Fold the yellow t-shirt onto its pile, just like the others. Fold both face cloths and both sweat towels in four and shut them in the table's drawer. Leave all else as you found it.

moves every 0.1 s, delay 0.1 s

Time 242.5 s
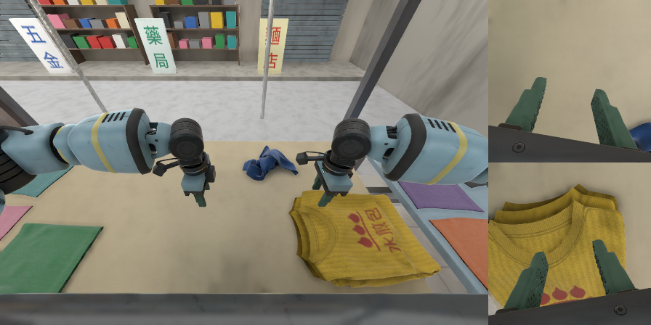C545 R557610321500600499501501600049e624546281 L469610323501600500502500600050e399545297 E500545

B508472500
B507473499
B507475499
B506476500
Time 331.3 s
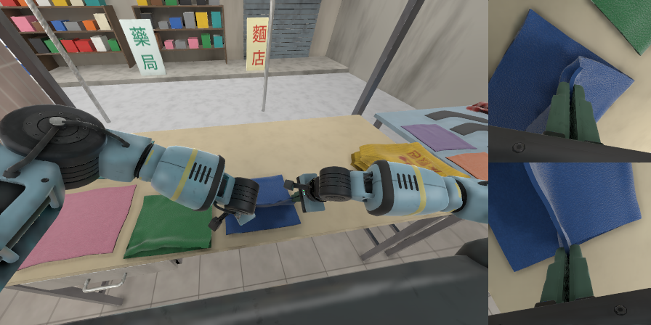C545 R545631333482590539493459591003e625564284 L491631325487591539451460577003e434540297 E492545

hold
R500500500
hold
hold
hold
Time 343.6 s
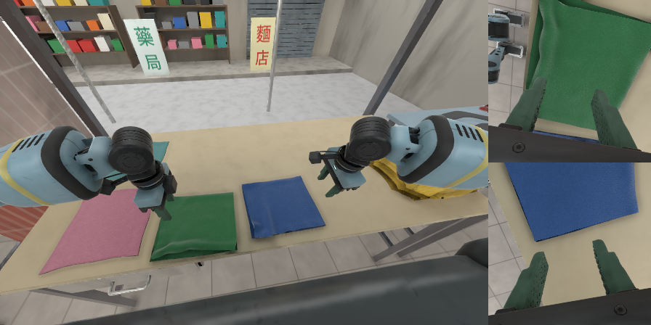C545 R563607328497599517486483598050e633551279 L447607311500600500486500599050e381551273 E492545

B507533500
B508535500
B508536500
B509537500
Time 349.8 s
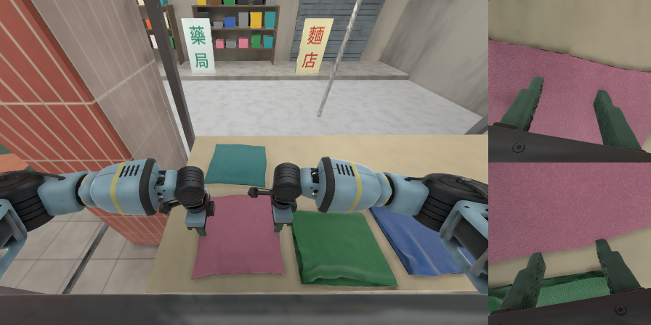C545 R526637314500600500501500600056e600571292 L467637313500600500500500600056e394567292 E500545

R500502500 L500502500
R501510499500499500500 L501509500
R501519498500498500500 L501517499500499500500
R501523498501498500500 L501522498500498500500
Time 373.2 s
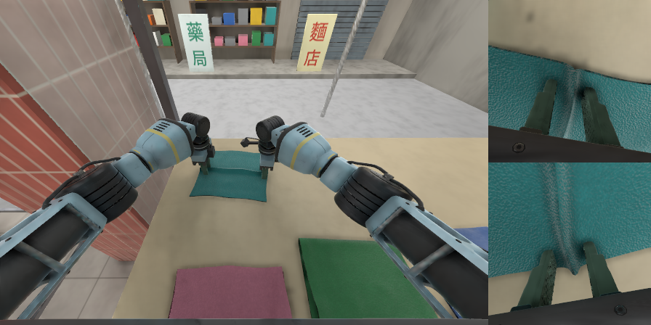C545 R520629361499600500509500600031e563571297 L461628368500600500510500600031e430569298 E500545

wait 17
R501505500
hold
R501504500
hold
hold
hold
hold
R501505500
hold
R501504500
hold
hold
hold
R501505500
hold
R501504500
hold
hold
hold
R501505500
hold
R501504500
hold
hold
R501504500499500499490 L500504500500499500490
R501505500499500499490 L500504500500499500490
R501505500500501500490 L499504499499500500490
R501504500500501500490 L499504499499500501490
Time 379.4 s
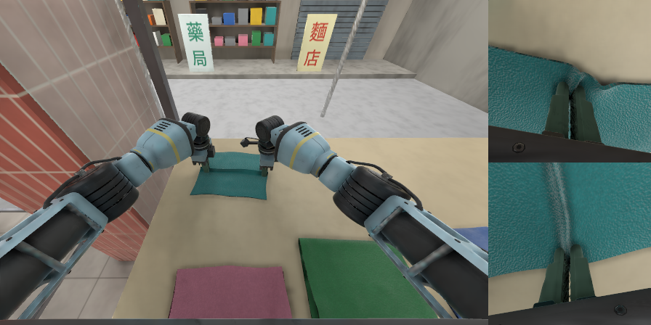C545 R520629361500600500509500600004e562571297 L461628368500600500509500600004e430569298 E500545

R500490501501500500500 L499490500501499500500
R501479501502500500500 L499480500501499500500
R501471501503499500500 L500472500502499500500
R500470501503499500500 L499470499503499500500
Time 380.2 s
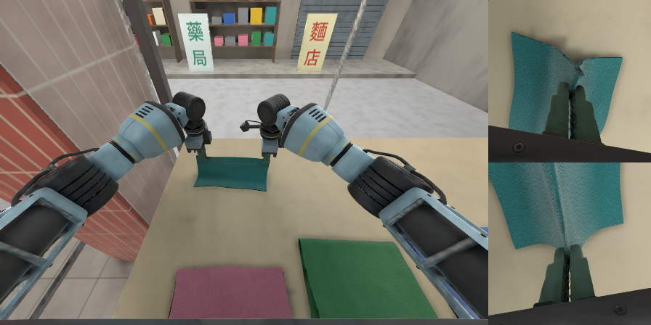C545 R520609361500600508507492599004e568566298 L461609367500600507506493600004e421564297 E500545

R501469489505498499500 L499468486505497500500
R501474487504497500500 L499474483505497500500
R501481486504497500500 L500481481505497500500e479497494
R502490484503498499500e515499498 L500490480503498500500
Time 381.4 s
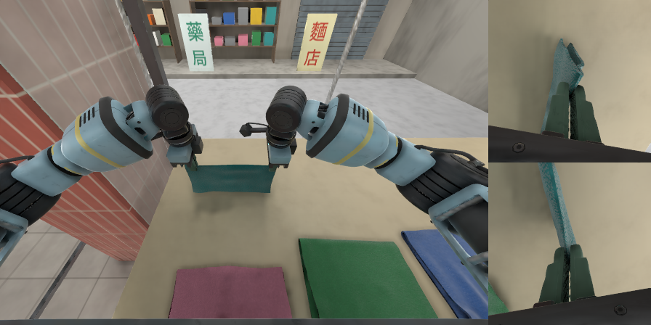C545 R521595334500598518501482598004e590559295 L462594336501598518501482598004e397561289 E500545

R501503467e515492496 L500503466e485492493
R501502472e511492497 L500502471e488493494
R501503479 L500503478
R500502489 L500502489
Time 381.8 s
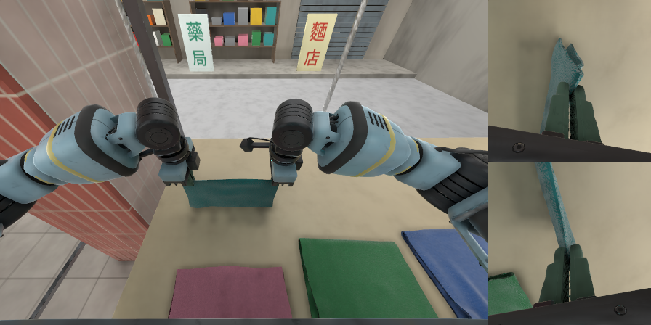C545 R521595323500598518501482598004e595557293 L462595324501598517501483598004e392559287 E500545

R501501496
R501500500
hold
L500500500
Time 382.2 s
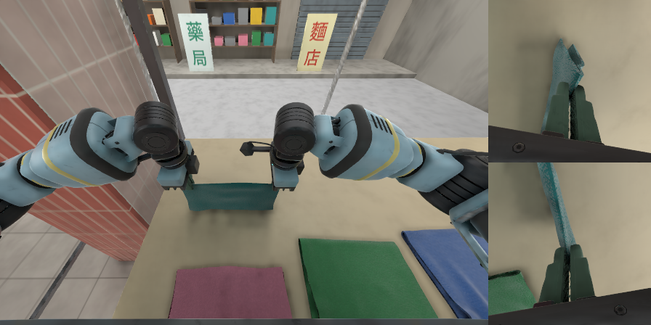C545 R522596321500599517501483599004e595557293 L462596322501599517501483599004e391559286 E500545

hold
hold
hold
hold
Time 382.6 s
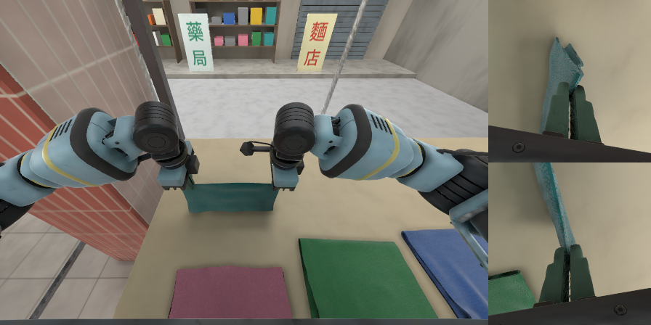C545 R522596321500599517501483599004e595557293 L462596322501599517501483599004e391559286 E500545

hold
hold
R500503497 L500503497501499501500
R500506494 L501506493
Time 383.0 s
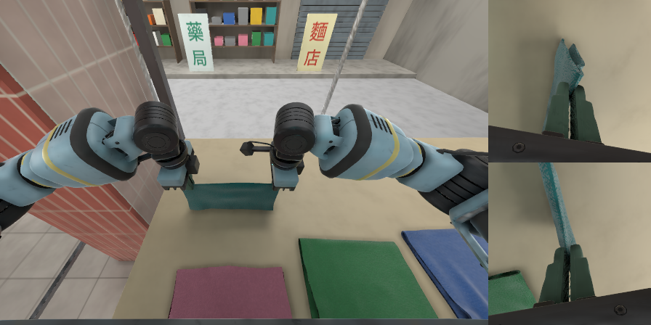C545 R522596321500599517501483599004e595557293 L462596322501599517501483599004e391559286 E500545

R501510490501500500500 L502510489
R501512487 L502512486501500500500
R501513485 L501513485
R500513485501500500500 L500513485501500500500
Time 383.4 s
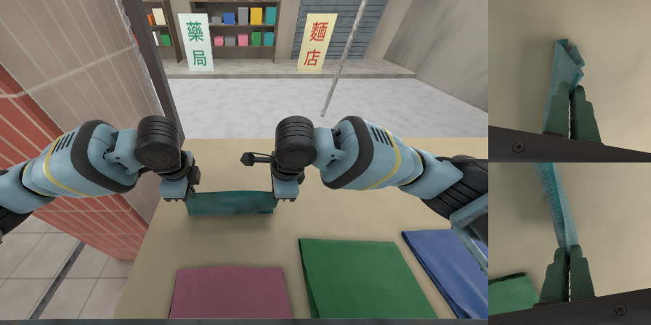C545 R522600316500598518501482598004e597559292 L463600317500598518501482598004e391561285 E500545

R500514485502499500500 L499514485501500500500
R500514486 L499514485
R500514485501500500500 L500513485502499500500
R500514485 L500514486
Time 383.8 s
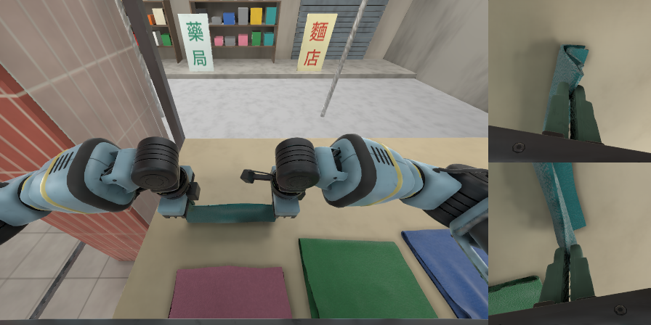C545 R522607309500598519501481598004e598564290 L463607310500598520500480598004e388566282 E500545

R500514485502500499500 L500514486501500500500
R500514485 L500514485501500500500
R500514485 L500513485
R500514485 L500513485
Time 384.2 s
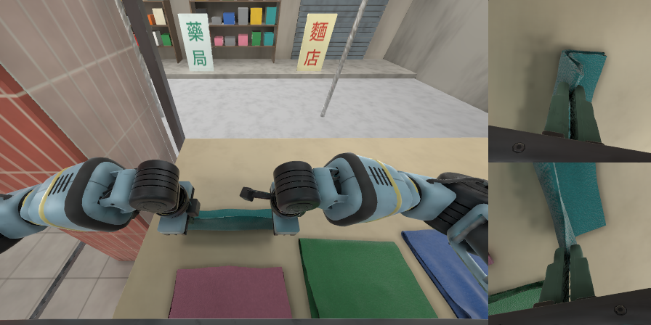C545 R522612303500598521501479598004e599567289 L463612304500598521500479598004e387569281 E500545

R500514485 L500513485
R500513486 L499514485
R500514485 L499514485
R500514485501500500500 L500514485
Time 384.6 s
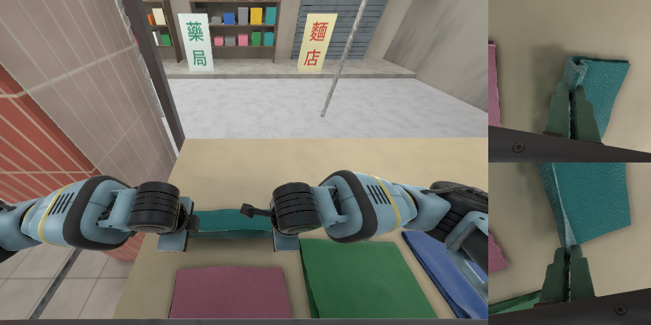C545 R522619295500598521501479598004e599573287 L463619297500598521500479598004e386573278 E500545

R500514484e500507497 L500514485
R500513485 L500513485
R500510488 L500510488
R500508491 L500508491
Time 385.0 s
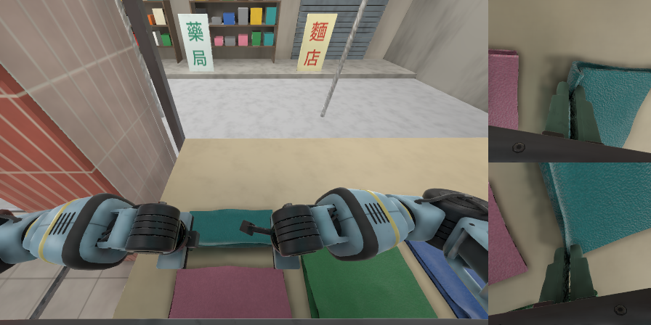C545 R522624290500598521501479598004e599575286 L463624291500598521500479598004e386576276 E500545

hold
R500501499
hold
hold
R500499499499500500540 L500500499500500500540
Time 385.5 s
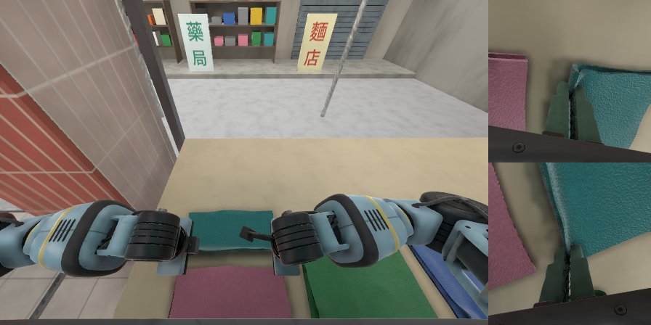C545 R522626288500598522501478598004e598577285 L463625289500598521500479598004e386578275 E500545

R500498499498500500540 L499499498499500500540
R500497499498500500532 L499497498498500500538e500495503
R501497498498500500500 L500496498498500500500
R501497498498500500500 L500497498498500500500
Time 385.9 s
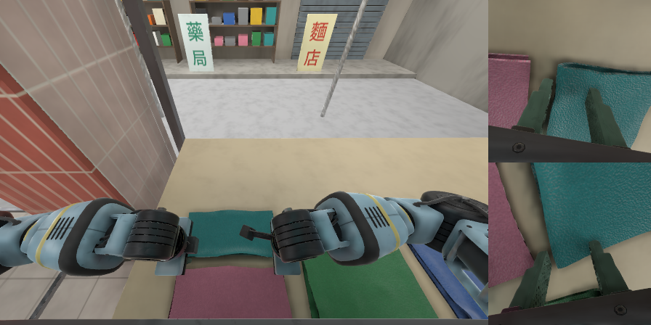C545 R522624287500598519501481598046e599576285 L462624288500598519500481598046e385576276 E500545

R500497498498500500500 L500498499
hold
hold
hold
R500495500497500500500 L500495500496500500500
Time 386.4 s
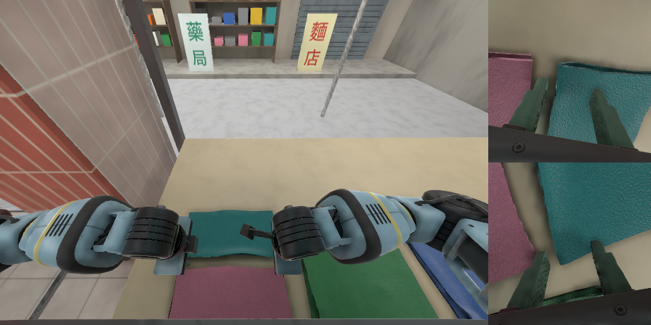C545 R522624287500599517501483599046e599576286 L462624288500598518500482598046e385576276 E500545

R500489501494500500500 L500489500493501500500
R501482503490500500500 L500481502489501500500
R501477503487500500500 L499476504487500500500
R504473506491500501500 L496473506491500500500
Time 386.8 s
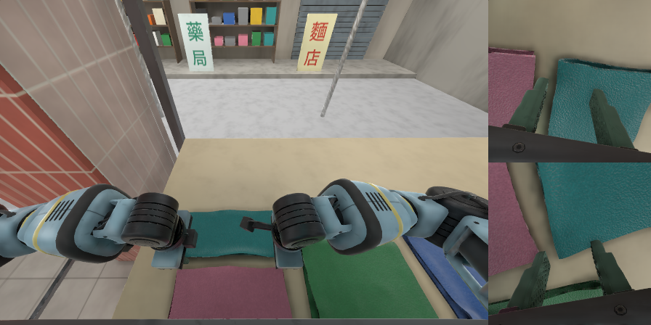C545 R522619287500600508501492600046e599574287 L462619288500600508501492600046e386573278 E500545

R508472508e508474504 L492472508496500500500
R514471510e514467502 L486470510
R519470511e518470498 L481470511
R525469512 L474470513e479469490
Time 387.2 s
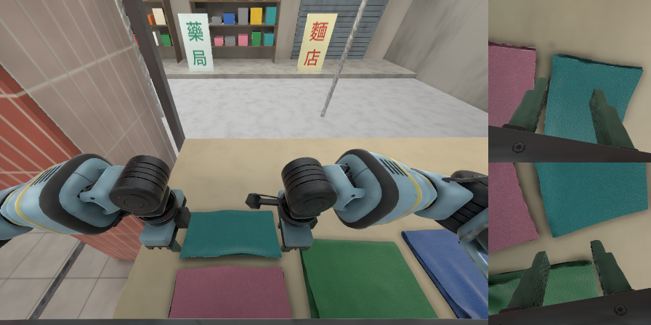C545 R527606291500600501501499600046e605561288 L458605293500600500501500600046e382564278 E500545

R529470513 L471471514e479468487
R526475512 L474475512e484479487
R520482509 L480482508e490489490
R511490505 L489490505e493494494
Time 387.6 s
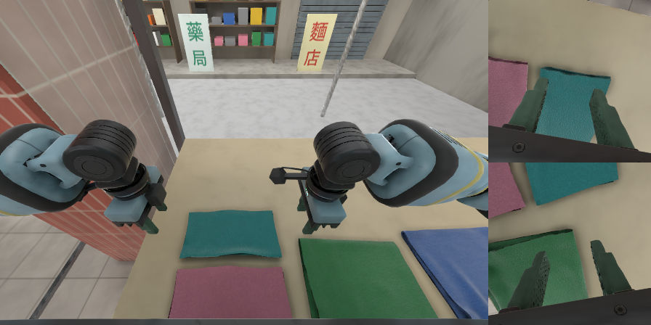C545 R538594296499600500501500600046e614554283 L446593298500600500501500600046e374554273 E500545

hold
hold
R500500500
B499500500
B494497500
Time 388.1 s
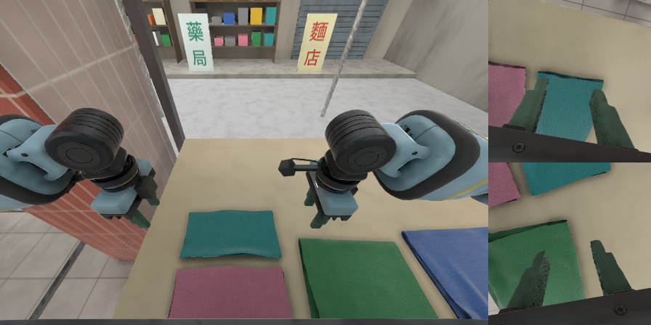C545 R540592297500600500501500600046e614553282 L445592299500600500501500600046e374553272 E500545

B484492500
B473487500
B463482500
B454478500
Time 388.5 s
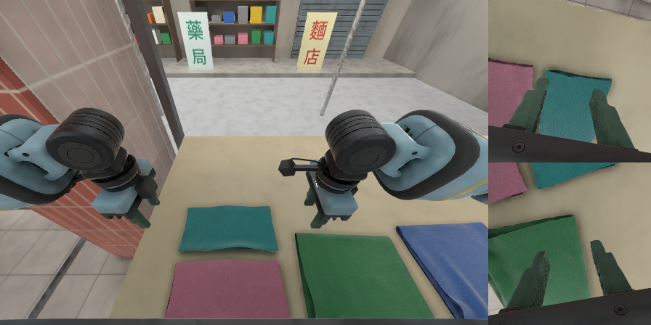C545 R540592297500600500501500600046e616553279 L445592299500600499501501600046e375553270 E500545

B448475500
B444473500
B443472500
B444473500
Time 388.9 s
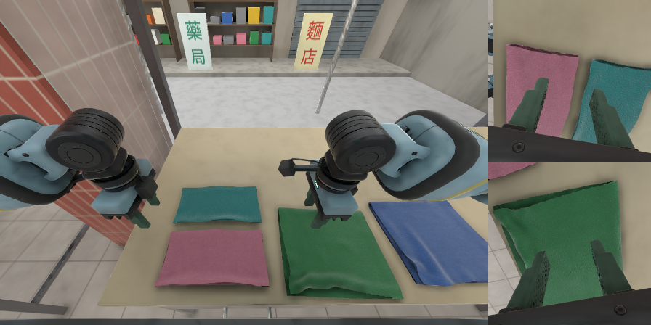C545 R540592297500600500501500600046e616553279 L445592299500600500501500600046e376553269 E500545

B447474500
B452477500
B459480500
B469485499
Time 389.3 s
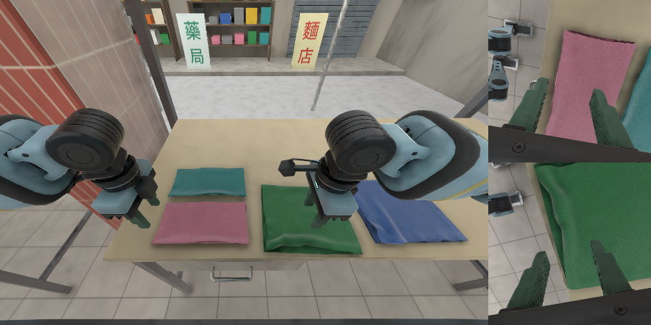C545 R540592297500600501501499600046e614553283 L445592299500600500501500600046e374553273 E500545

B479490499
B490495500
B497497501
B497494500
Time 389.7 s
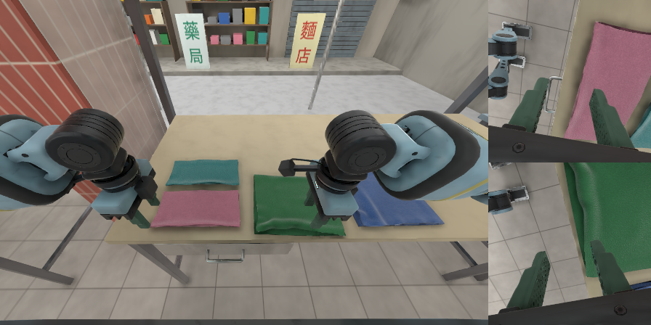C545 R540592297500600501501499600046e614553283 L445592299500600500501500600046e374553273 E500545

B493489499
B489482499
B486477500
B483473500
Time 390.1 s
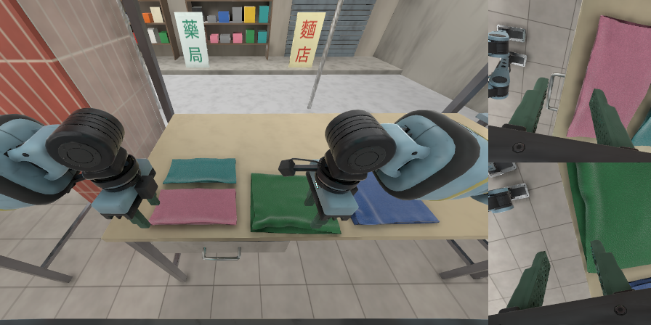C545 R540592297500600500501500600046e615553282 L445592299500600500501500600046e375553272 E500545

B481469499
B480467499
B479465499
L500500500 B478464499
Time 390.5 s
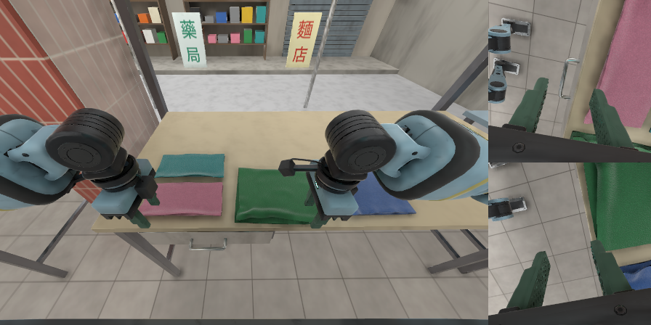C545 R540592297500600500501500600046e616553281 L445592299500600500501500600046e376553271 E500545

B478464499
B479466499
B480468499
B482470500
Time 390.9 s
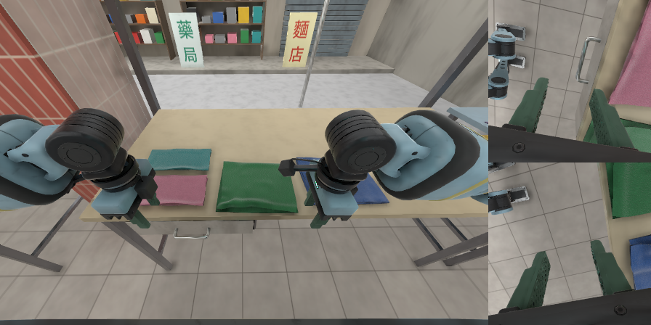C545 R539592297500600501501499600046e614553282 L445592299500600500501500600046e374553273 E500545

B485474500
B487478499
B490483499
B493489500
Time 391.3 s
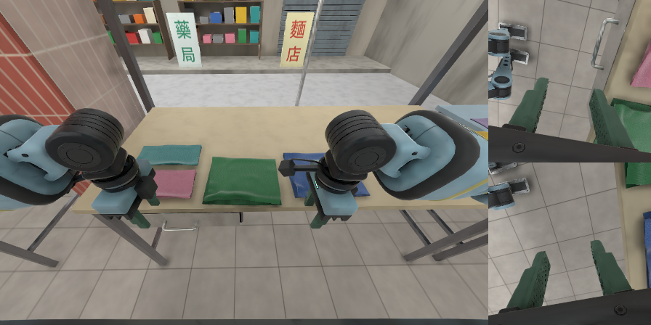C545 R539592297500600501501500600046e615553282 L445592299500600500501500600046e374553272 E500545

B496495500
hold
hold
hold
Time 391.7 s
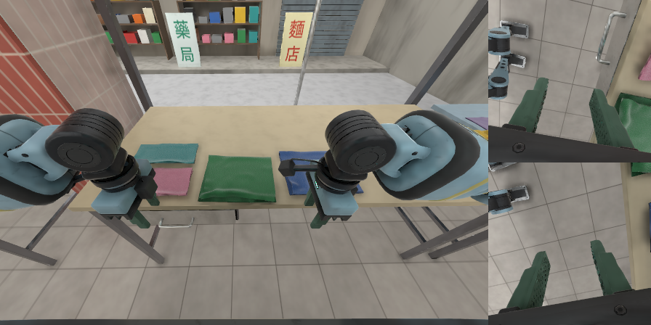C545 R540592297500600501501499600046e614553282 L445592299500600500501500600046e374553273 E500545

hold
hold
hold
hold
